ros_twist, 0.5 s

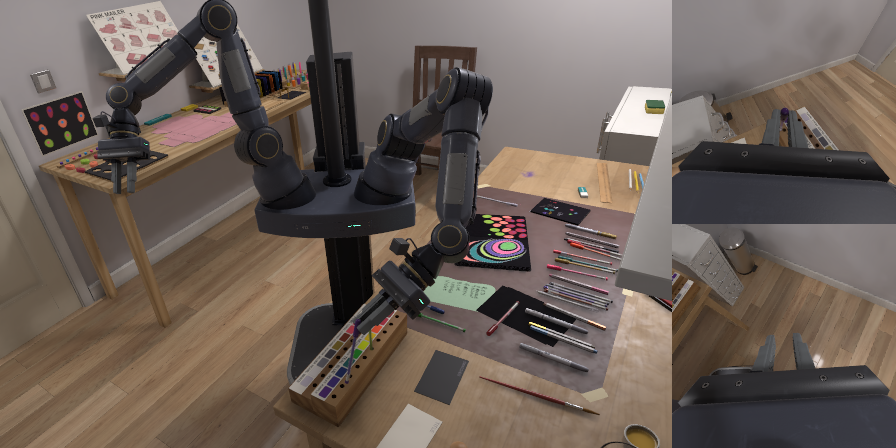R 313 -480 347, 60 2 -80, 3 -100 0, 24. L 647 105 205, 43 -75 -50, -88 -48 -3, 10. Base. Camera 1304 171 820, -85 -12 -51, -8 99 -10

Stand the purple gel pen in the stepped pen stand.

right_twist: {linear: {x: 0.000, y: 0.000, z: 0.000}, angular: {x: 0.00, y: 0.00, z: 0.00}}
right_gripper: {position: 0.024}
left_twist: {linear: {x: 0.034, y: -0.037, z: -0.016}, angular: {x: -0.12, y: 0.00, z: 0.03}}
left_gripper: {position: 0.000}
cmd_vel: {linear: {x: 0.000, y: 0.000}, angular: {z: 0.000}}
